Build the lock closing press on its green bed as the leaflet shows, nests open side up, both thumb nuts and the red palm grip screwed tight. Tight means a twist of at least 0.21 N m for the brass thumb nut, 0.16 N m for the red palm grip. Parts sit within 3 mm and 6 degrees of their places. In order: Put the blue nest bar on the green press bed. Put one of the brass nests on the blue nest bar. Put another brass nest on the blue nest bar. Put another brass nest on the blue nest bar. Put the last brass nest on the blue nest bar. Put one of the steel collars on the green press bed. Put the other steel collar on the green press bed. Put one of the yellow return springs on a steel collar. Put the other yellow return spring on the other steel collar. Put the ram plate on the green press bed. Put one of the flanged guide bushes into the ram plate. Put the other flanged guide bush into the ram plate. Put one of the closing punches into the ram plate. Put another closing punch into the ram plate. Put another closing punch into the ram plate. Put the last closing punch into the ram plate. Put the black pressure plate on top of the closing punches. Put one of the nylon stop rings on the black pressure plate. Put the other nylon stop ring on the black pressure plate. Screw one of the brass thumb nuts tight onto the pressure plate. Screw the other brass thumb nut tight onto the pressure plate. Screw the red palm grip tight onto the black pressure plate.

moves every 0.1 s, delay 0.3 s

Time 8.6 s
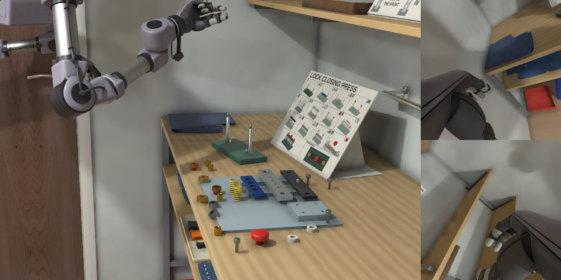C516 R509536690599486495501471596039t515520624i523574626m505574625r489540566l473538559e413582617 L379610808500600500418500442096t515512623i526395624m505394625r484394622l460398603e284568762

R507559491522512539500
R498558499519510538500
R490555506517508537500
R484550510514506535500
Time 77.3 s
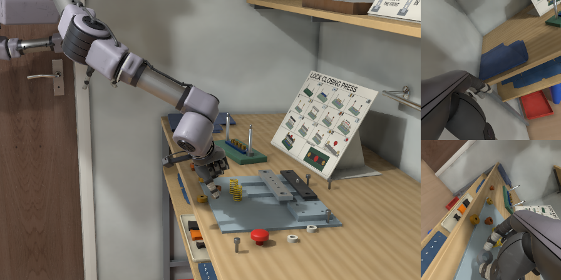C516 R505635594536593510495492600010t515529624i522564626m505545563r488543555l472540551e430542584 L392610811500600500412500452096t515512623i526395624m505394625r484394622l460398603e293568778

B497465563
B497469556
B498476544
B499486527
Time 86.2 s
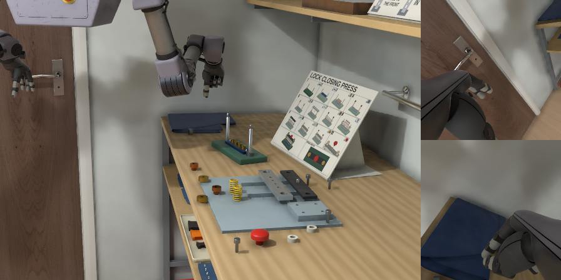C516 R496614801487599501512500599000t513542624i521551626m505544568r488541561l473539555e473585702 L328610778500600500480500402096t515512623i526395624m505394625r484394622l460398603e290568679

R497506498500497505500t501502499i500499499
R494513496499495511500t501493500i501507501m500500502r500500502l500499501
R493519494499493513500t501483500i502518501m500500505r500499504l500499503
R491522495499493514500t500480501i502521501m500500506r500499505l500499504
R491523495498493514500
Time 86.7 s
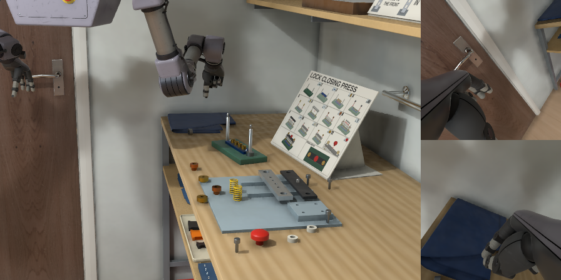C516 R495615800485599501510500599000t513541624i521551626m505544568r488541561l473539555e474585701 L328610778500600500480500402096t515512623i526395624m505394625r484394622l460398603e290568679

R492524495498493514500t500493500
R492524495498493514500t501498500i500501499
R491526495497493514500
R492526495496493513500
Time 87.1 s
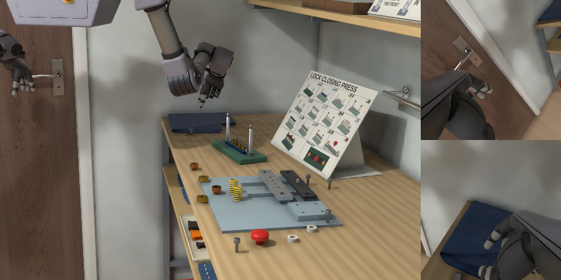C516 R491624798465594496500504600019t514523624i523570627m505544574r489540565l473538559e480584700 L328610778500600500480500402096t515512623i526395624m505394625r484394622l460398603e290568679

R492527495496493513500
R493526496497494511500t501501500i500499500
R493523497497495509500
R496513499498497505500t500501500
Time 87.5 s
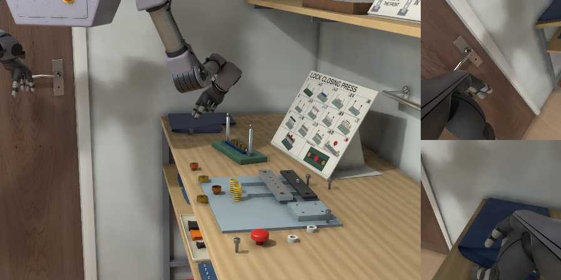C516 R487634795448585488488507599021t515521624i523571626m505544574r489540566l473538559e483581704 L328610778500600500480500402096t515512623i526395624m505394625r484394622l460398603e290568679

hold
hold
R500500499
hold
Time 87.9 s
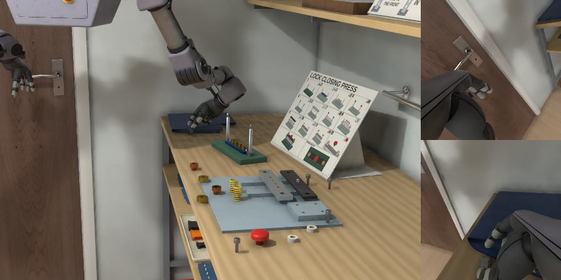C516 R483643794438576481480508598020t515522624i523570626m505544574r489540566l473538559e484577713 L328610778500600500480500402096t515512623i526395624m505394625r484394622l460398603e290569679

R500501500
R500503500
R499504500500499500500
R498505500500498500500
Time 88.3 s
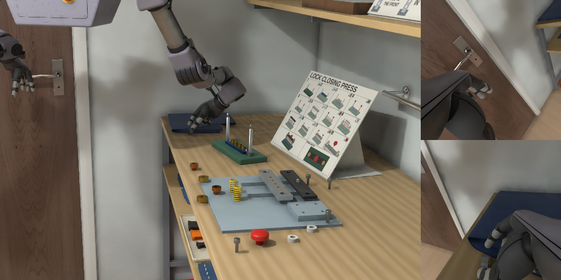C516 R484643794438576481480508598020t515522624i523570626m505544574r489540566l473538559e484577713 L328610778500600500480500402096t515512623i526395624m505394625r484394622l460398603e290568679

R498505501500497500500
R499505500
R500505500
R500506500
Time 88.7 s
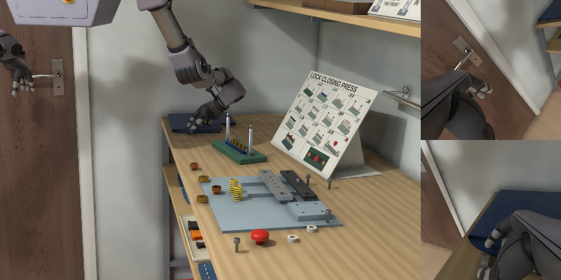C516 R483645794439576480478508597020t515522624i523570626m505544574r489540566l473538559e484577715 L328610778500600500480500402096t515512623i526395624m505394625r484394622l460398603e290568679

R500506501t500501500i500499500
R500507499t500504500i499496500
R500508498
R500500499500500500500t500504500i500497500
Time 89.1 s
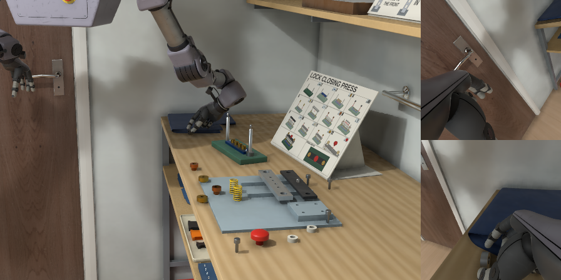C516 R483647794439576479476508597019t515522624i522570625m505544574r489540566l473538559e484575717 L328610778500600500480500402096t515512623i526395624m505394625r484394622l460398603e290568679

Rt500504500i500497501
Rt500504500i500497500
Rt500504500i500496500
Rt500502500i499495500
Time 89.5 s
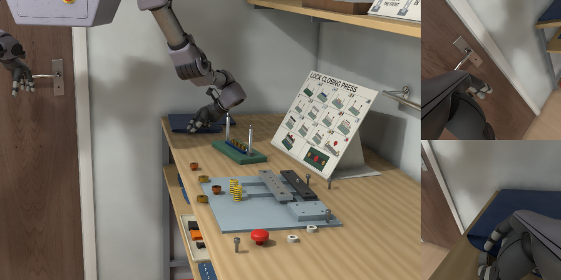C516 R483647795439576479476507597014t515526624i522565625m505544574r489540566l473538559e484575719 L328610778500600500480500402096t515512623i526395624m505394625r484394622l460398603e290569679

Ri500498499
hold
R500500499499500499500t500501500i500501500
Rt500499500i500501500
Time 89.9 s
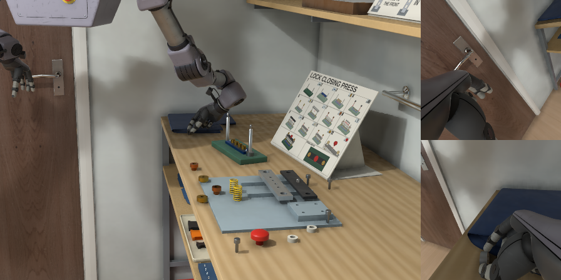C516 R483647794439576479476508597009t515529625i522562626m505544574r489540566l473538559e484575718 L328610778500600500480500402096t515512623i526395624m505394625r484394622l460398603e290568679

Ri500502500
R500497500t500498500
R500490499t500498500i500502500
R500487497500500501500t500496500i500505501
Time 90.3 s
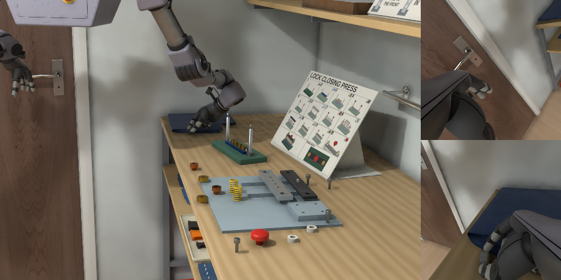C516 R483647794439577478476509597010t515528625i522563626m505544574r489540566l473538559e484575718 L328610778500600500480500402096t515512623i526395624m505394625r484394622l460398603e290568679

R500492497t500493500i501508501
R500497499t500495500
Ri500504500
hold
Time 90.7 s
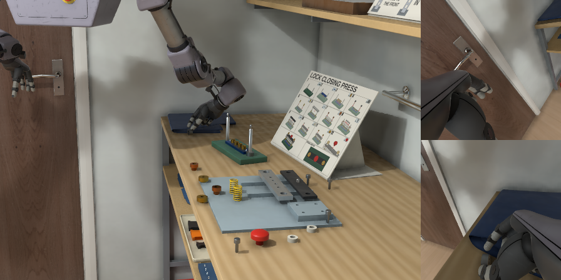C516 R483644794439576478476509597014t515526625i522565626m505544574r489540566l473538559e484577715 L328610778500600500480500402096t515512623i526395624m505394625r484394622l460398603e290568679

hold
R500502501501498500500t501501500i500498500
R500505503501496500500
R500506503500496499500t500501500
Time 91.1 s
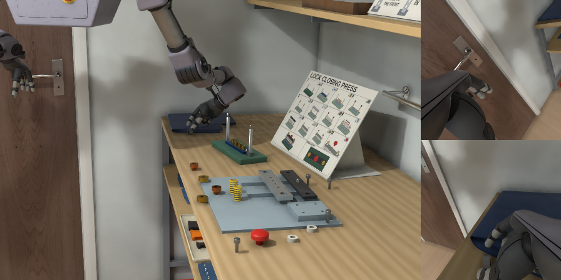C516 R483643793439576478476508597022t515521625i523572626m505544574r489540566l473538559e484577714 L328610778500600500480500402096t515512623i526395624m505394625r484394622l460398603e290568679

R499505502499496499500
R499508500
R500510500t500502500i500496500
R500508500t500506500i499493500
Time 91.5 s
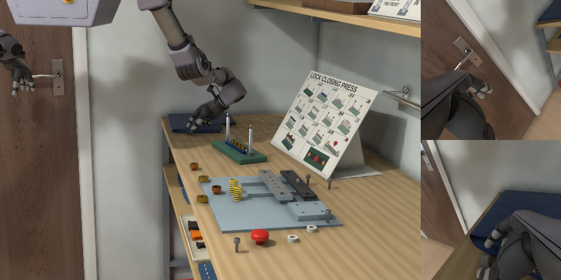C516 R483645794440577476472508596020t515522625i523570626m505544574r489540566l473538559e484575719 L328610778500600500480500402096t515512623i526395624m505394625r484394622l460398603e290568679

R500508499i499494500
R500508497t500506500i499494500
R500507495499500499500t500501500i499494500
Ri499494500
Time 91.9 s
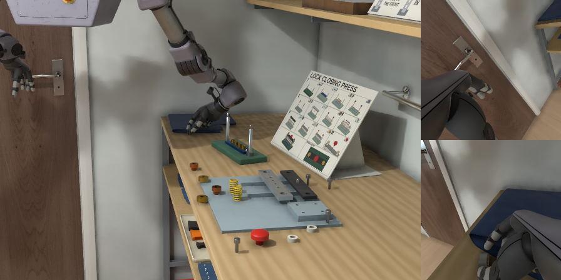C516 R483647795440576475470508595014t515525625i522565626m505544574r489540566l473538559e484572723 L328610778500600500480500402096t515512623i526395624m505394625r484394622l460398603e290568679

Rt500503499i500498499
R500502498t501510498i500496498m500500499
R500499499t501515497i499493497m500500497r500500497l500500498
Rt501517496i499489496
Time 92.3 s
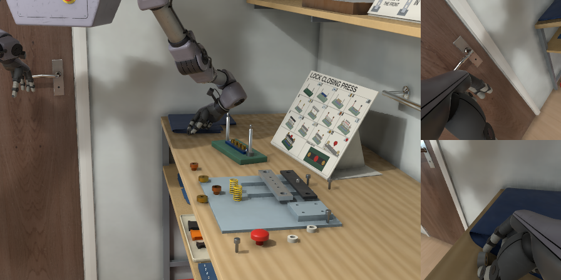C516 R483648795441576475470508595013t515524625i522560626m505544574r489540566l473538559e484571724 L328610778500600500480500402096t515512623i526395624m505394625r484394622l460398603e290569679

Rt502513497i499489496m500500497r500500497l500500497
Rt502508498i499492497m500500497r500500497
Rt503506499i499493498m500500497l500500498
Rm500500497r500500497l500500498
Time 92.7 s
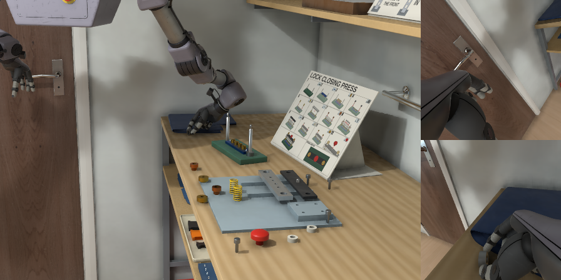C516 R483648794441577475470509595010t513527625i522561626m505544572r489540563l473538558e484572723 L328610778500600500480500402096t515512623i526395624m505394625r484394622l460398603e290568679

Rm500500497r500501498
R500500500500500499500l500501498
R500497499503502495500
R500494498506505490500
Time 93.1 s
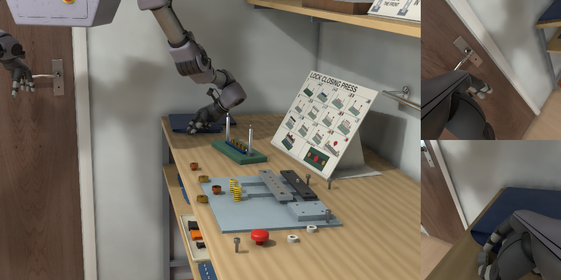C516 R483648794441577475470509595011t515526625i522562626m505544568r489540560l473538555e484572723 L328610778500600500480500402096t515512623i526395624m505394625r484394622l460398603e290568679

R499494496507507487500t501508498
R499495496507507486500t501509498i499493498
R500496497508507486500t501510498i499491497m500500499r500501499l500501499
R501498496507507486500i499490497m500501498r500501498
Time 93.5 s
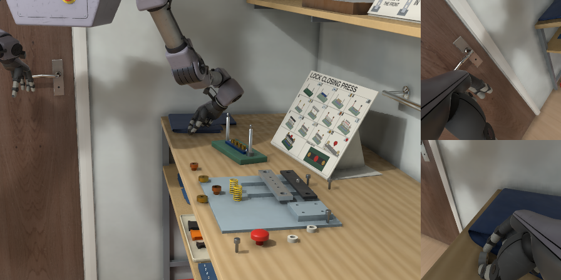C516 R483647794448583481475507597010t515527625i522560626m505544566r488541559l473539554e482578715 L328610777500600500480500402096t515512623i526395624m505394625r484394622l460398603e290568679

R501499496506507486500t502511497i499489496l500501498
R502498497506508485500t503512497i499488496m500501498r500501498
R502498497506507485500m500500498
R503499496506507484500
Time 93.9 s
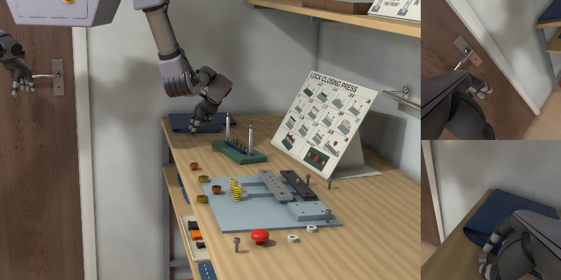C516 R484646793466594495487501599009t514528625i522560626m505544565r488542558l472540553e476585700 L328610778500600500480500402096t515512623i526395624m505394625r484394622l460398603e290568679

R503501495505507484500t500505499i500496499
R502502495504507484500t499501500i500498500m500500502r500499501l500500501
R503503495503507484500r500499502
R503504495502507484500i500498499m500499503l500499502
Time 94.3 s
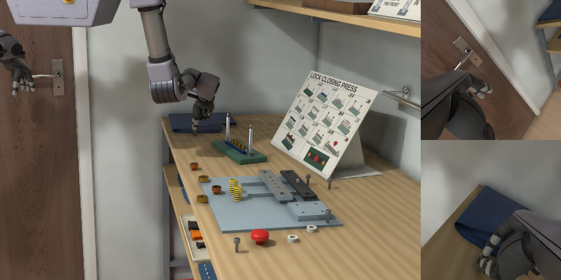C516 R486645792488599506497494600000t517536623i521554624m505545563r488543556l472540551e467589691 L328610778500600500480500402096t515512623i526395624m505394625r484394622l460398603e290568679

R503504495502507484500t500503500i500496499r500500502
R503504496502507483500
R503505496501507483500m500500501
R503506496501508483500
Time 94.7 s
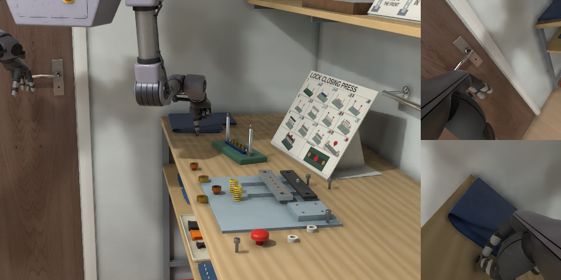C516 R489645791512599510506489599000t516536623i521554624m505544565r488542558l472539553e456590687 L328610778500600500480500402096t515512623i526395624m505394625r484394622l460398603e290568679

R503507496501507483500
R502508496500507484500
R501508496499507484500
R501509496499507483500
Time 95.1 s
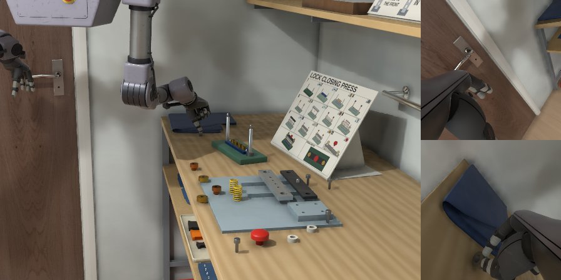C516 R491644790536593510514484598000t515537623i521554625m505544567r488542559l473539553e446590686 L328610778500600500480500402096t515512623i526395624m505394625r484394622l460398603e290569679

R501510497499507483500
R501511497498508484500
R501512497497508484500
R500513497497507484500
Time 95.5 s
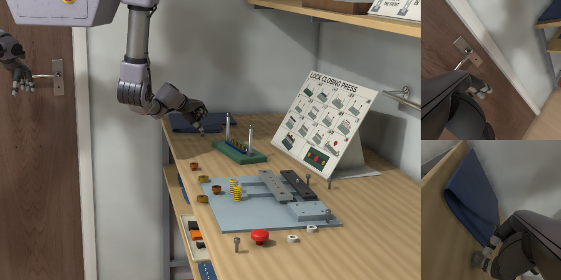C516 R492645789558581506519480596000t514537623i521554625m505544567r488542559l473539553e442590686 L328610778500600500480500402096t515512623i526395624m505394625r484394622l460398603e290569679

R501512496498505489500
hold
hold
hold
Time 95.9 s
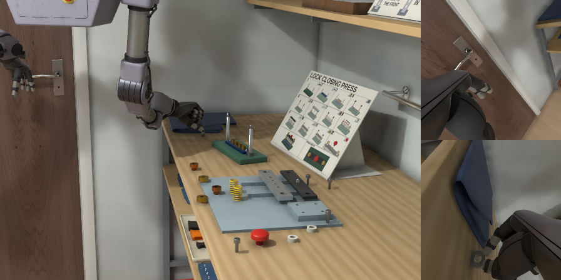C516 R492645790575566497524477594000t513536623i521554625m505544567r488542559l473539553e442589692 L328610778500600500480500402096t515512623i526395624m505394625r484394622l460398603e290569679

R503512494498500501500
R504514494
R500500498500500500500
R500500497499500500500
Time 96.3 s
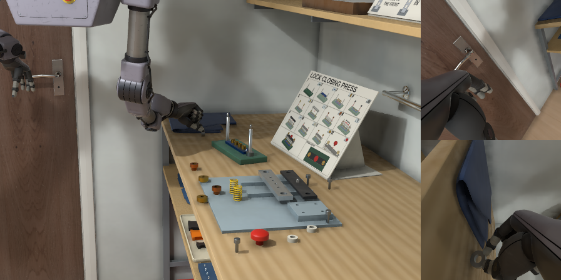C516 R492645790577564497524476594000t512536623i521554625m505544567r488542559l473539553e442589693 L328610778500600500480500402096t515512623i526395624m505394625r484394622l460398603e290569679

Rt503504499i500494498
hold
Rt502504499
Ri500496499
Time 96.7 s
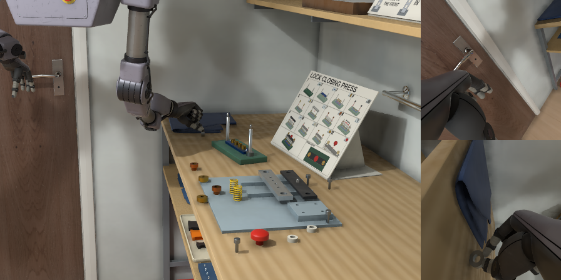C516 R492645789577564497524476594000t514537623i521553624m505544567r488542559l473539553e441589693 L328610777500600500480500402096t515512623i526395624m505394625r484394622l460398603e290569679

R500500500500500500500
hold
Ri500496499
hold
R500500500t501503499
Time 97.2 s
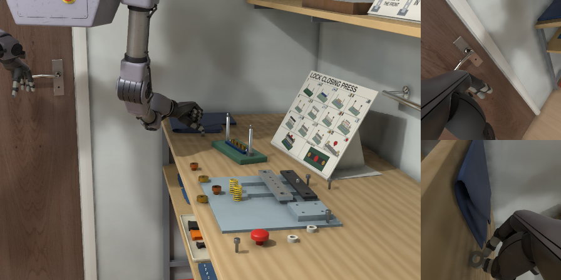C516 R492644789577564497524476594000t514538623i521551624m505544567r488542559l473539553e441589693 L328610778500600500480500402096t515512623i526395624m505394625r484394622l460398603e290568679

Ri500496498
Rt501504499
Ri500497499
hold
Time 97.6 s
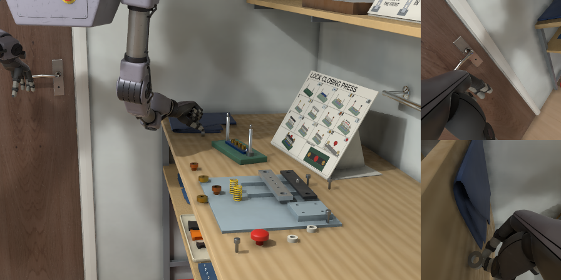C516 R491644790577564497524476594000t514539623i521550624m505544567r488542559l473539553e441589693 L328610778500600500480500402096t515512623i526395624m505394625r484394622l460398603e290568679

R500502499t501501500i500499500m500500501r500499501l500500501
R501503498499500501500t501494501i501507501m500500504r500499503l500499503
R502504498t501486501i502517501m500500506r500499505l500499505
Rt501484501i502519501m500500506r500499505
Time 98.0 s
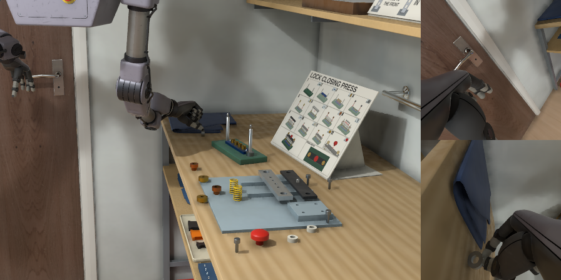C516 R491644790577564497524476594000t514540623i521550624m505544567r488542559l473539553e441589693 L328610778500600500480500402096t515512623i526395624m505394625r484394622l460398603e290568679

R501502499499501500500t501485501i502517501r500499504l500499503
Rt501490500i500507500
R499500501500500500500t500496500l500500501
Rt500501500i500499500
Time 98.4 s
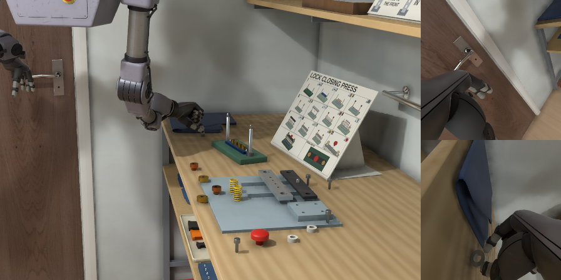C516 R492645789576565496524477594010t514529624i522564625m505544572r489541564l473538558e442589693 L328610778500600500480500402096t515512623i526395624m505394625r484394622l460398603e290568679

hold
hold
hold
Rt500501500
